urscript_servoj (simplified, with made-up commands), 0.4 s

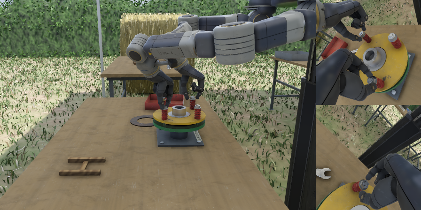R joints 11 87 -102 73 119 -102 -129, 383 -54 154, 0 0 -100, -98 -20 0, 15, tips 15 26 124, 15 68 125, 7 43 74, -10 40 66, -22 39 59. L joints 22 80 -90 57 119 -86 -94, 501 62 153, 0 -1 -100, 60 80 -1, 4, tips 15 -33 124, 17 -59 125, 7 -45 64, -10 -43 57, -22 -42 52. Torso joints 638. Base. Camera 552 992 424, -3 -96 -28, -100 3 -1
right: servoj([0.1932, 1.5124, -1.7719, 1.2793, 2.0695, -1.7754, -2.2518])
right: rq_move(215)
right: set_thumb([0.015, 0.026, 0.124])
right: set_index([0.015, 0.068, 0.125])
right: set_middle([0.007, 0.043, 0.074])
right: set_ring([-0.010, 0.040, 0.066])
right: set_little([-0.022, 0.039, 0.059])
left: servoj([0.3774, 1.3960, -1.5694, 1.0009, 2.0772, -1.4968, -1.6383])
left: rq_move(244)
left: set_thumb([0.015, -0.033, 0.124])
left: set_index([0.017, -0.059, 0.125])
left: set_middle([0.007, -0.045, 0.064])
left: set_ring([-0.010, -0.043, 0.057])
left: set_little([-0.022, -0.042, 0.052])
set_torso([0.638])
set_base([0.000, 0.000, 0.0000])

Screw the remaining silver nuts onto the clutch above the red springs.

right: servoj([0.2134, 1.5055, -1.7654, 1.2856, 2.0761, -1.7605, -2.2144])
right: rq_move(223)
right: set_thumb([0.015, 0.029, 0.124])
right: set_index([0.015, 0.065, 0.125])
right: set_little([-0.021, 0.039, 0.059])
left: servoj([0.3749, 1.3958, -1.5737, 1.0003, 2.0749, -1.4979, -1.6330])
left: rq_move(255)
left: set_thumb([0.016, -0.041, 0.122])
left: set_index([0.017, -0.053, 0.123])
left: set_middle([0.007, -0.045, 0.063])
left: set_ring([-0.010, -0.043, 0.056])
left: set_little([-0.022, -0.042, 0.051])
